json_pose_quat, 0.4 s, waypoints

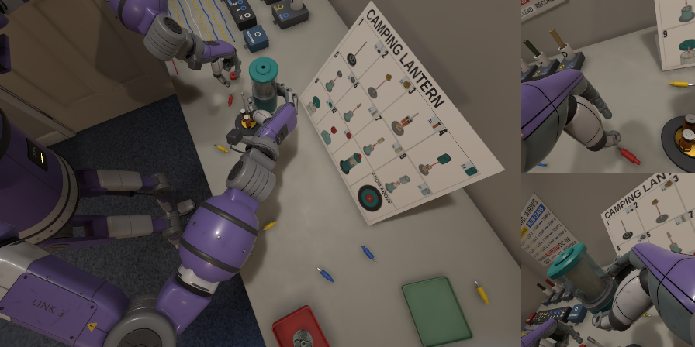R 562 -68 194, 0 95 -33, 100 0 0, 49, tips 15 15 124, 24 79 125, 6 79 125, -10 43 56. L 521 106 83, 9 -17 -98, -91 -42 -1, 11, tips 15 -28 124, 15 -65 126, 6 -43 74, -10 -40 66. Base. Camera 456 -400 681, 5 32 -94, 92 -37 -8
{"right": {"position": [0.562, -0.068, 0.194], "rotation": [0.411, -0.576, -0.576, -0.409], "gripper": 0.049, "thumb": [0.015, 0.015, 0.124], "index": [0.024, 0.079, 0.125], "middle": [0.006, 0.079, 0.125], "ring": [-0.010, 0.043, 0.056]}, "left": {"position": [0.521, 0.106, 0.083], "rotation": [0.048, 0.839, -0.536, 0.084], "gripper": 0.011, "thumb": [0.015, -0.028, 0.124], "index": [0.015, -0.065, 0.126], "middle": [0.006, -0.043, 0.074], "ring": [-0.010, -0.040, 0.066]}, "base": [0.000, 0.000, 0.000]}

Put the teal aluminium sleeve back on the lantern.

{"right": {"position": [0.525, -0.017, 0.204], "rotation": [0.412, -0.573, -0.579, -0.408], "gripper": 0.034, "thumb": [0.017, 0.041, 0.119], "index": [0.023, 0.067, 0.123], "middle": [0.006, 0.066, 0.122]}}
